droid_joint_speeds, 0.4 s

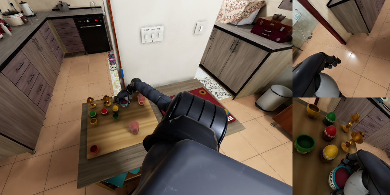R joints 9 40 7 70 63 -60 -45, 510 -494 44, 0 0 -100, 94 34 0, 54, tips 15 12 125, 21 80 126, 3 81 126, -13 79 122, -27 81 109. L joints 60 92 -67 141 52 -69 69, 400 340 297, 0 0 -100, -98 -20 0, 96, tips 15 12 123, 21 -106 124, 4 -106 125, -13 -107 122, -28 -104 102. Torso joints 815. Base. Head -61 47. Camera 88 -70 726, 33 -60 -73, -88 -48 0

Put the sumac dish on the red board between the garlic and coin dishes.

[-0.01, 0.01, 0.00, 0.02, 0.00, -0.01, 0.02, 0.62, 0.003, 0.048, -0.004, -0.001, -0.028, -0.003, 0.001, -0.019, -0.003, 0.000, -0.004, 0.000, 0.000, -0.004, 0.000, 0.00, 0.00, 0.00, 0.00, 0.00, 0.00, 0.00, 0.00, 0.000, 0.000, 0.000, 0.000, 0.000, 0.000, 0.000, 0.000, 0.000, 0.000, 0.000, 0.000, 0.000, 0.000, 0.000, 0.000, 0.000, 0.000, 0.000, 0.00, 0.00]
